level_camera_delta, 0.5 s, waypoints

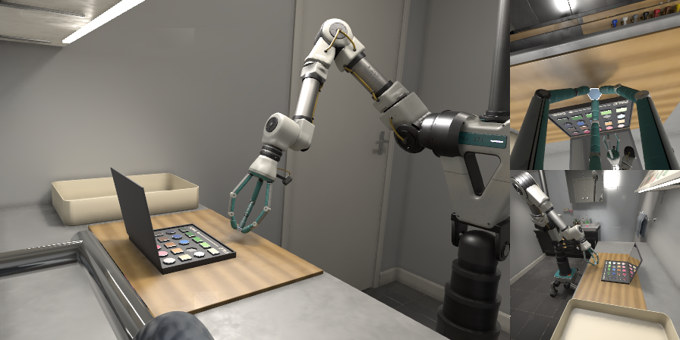R -25 338 977, -35 91 -24, -8 -28 -96, 20, tips 0 -18 199, 15 8 200, -13 8 200. Base. Camera 1228, 1 18 98, 100 -4 0

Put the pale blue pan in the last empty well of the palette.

R451500459510515477485t500505498i493496498m506496498 B500500500
